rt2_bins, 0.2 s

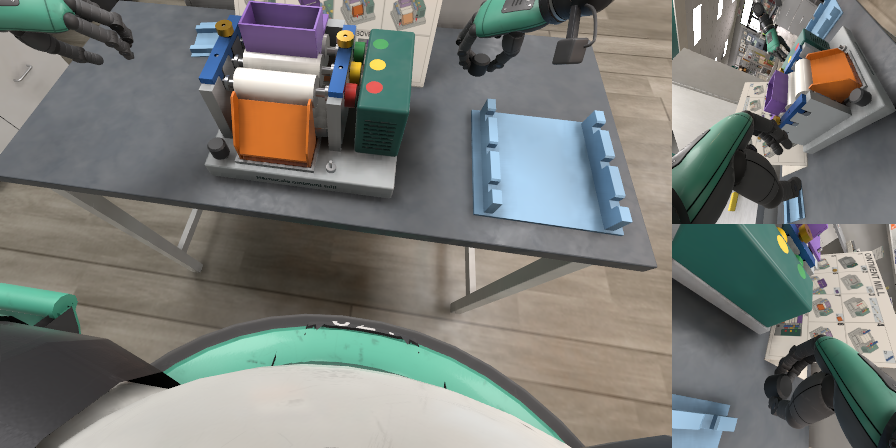R 622 -168 934, 31 -11 -94, 31 95 -1, 23, tips 15 27 124, 23 66 125, 5 65 125, -10 42 57, -22 42 51. L 462 409 1012, 49 -9 -87, -26 93 -24, 37, tips 15 -21 124, 24 -73 126, 6 -74 126, -10 -40 66, -21 -39 59. Base. Head 9 60. Camera 106 10 1299, 41 8 -91, 15 -99 -1

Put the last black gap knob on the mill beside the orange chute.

0 107 152 150 127 129 157 233 128 128 128 128 128 128 128 128 128 128 128 128 128 128 128 128 128 128 128 128 128 156 128 128 128 128 128 128 128 128 128 128 128 128 128 128 128 128 128 128 128 128
